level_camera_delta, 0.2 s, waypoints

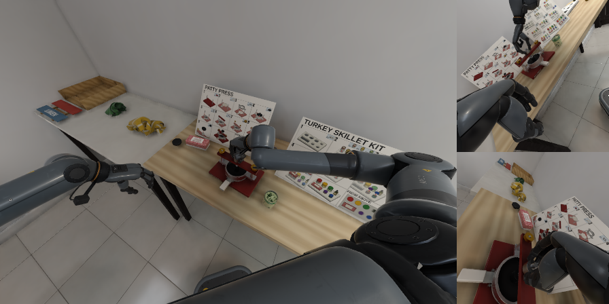R 38 514 431, -1 100 0, -49 0 87, 22, tips 16 27 123, 25 65 125, 6 65 124, -14 43 56. L -323 511 283, 1 100 1, -82 2 -58, 34, tips 17 -22 124, 26 -72 125, 6 -72 124, -13 -40 66. Base. Camera 644, 0 74 67, 100 0 0

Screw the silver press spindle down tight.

R498500502501562500485t504518495i499491497m500493497r500500500 L499500500500501500500t500501500i501500500m500500500r500500499 B500500500
